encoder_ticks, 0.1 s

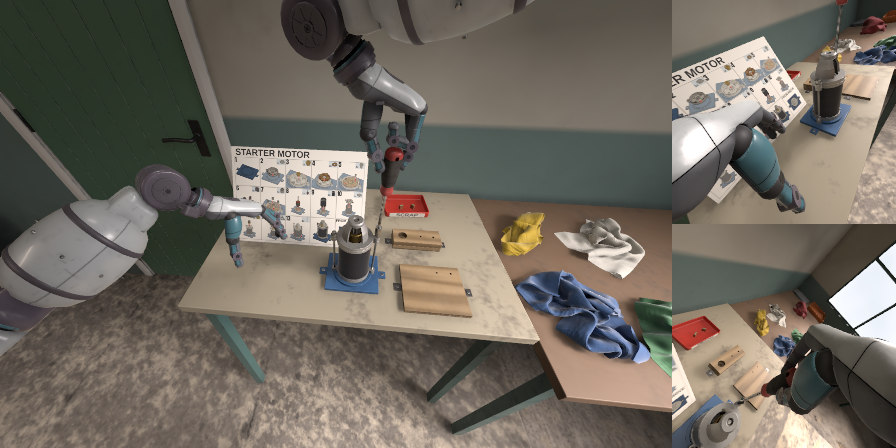R joints 152 17 -118 101 108 -107 144, 641 -56 371, -13 -7 -99, 23 -97 4, 11, tips 17 37 152, 23 81 154, 9 56 79. L joints 49 56 -22 115 79 -70 5, 617 245 126, -18 -25 -95, -81 58 0, 111, tips 21 8 153, 34 -123 155, 9 -124 154. Torso joints 466. Base. Camera 204 8 611, 73 7 -68, 9 -100 0
3773,2237,700,3197,3278,826,3686,11,17,37,152,23,81,154,9,56,79,2606,2687,1794,3362,2952,1246,2110,111,21,8,153,34,-123,155,9,-124,154,466,0,0,2048

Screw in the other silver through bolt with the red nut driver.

3773,2198,644,3102,3455,798,3882,0,26,78,135,31,40,136,9,56,79,2609,2686,1793,3362,2952,1245,2111,111,21,7,153,33,-124,155,9,-124,154,465,0,0,2048
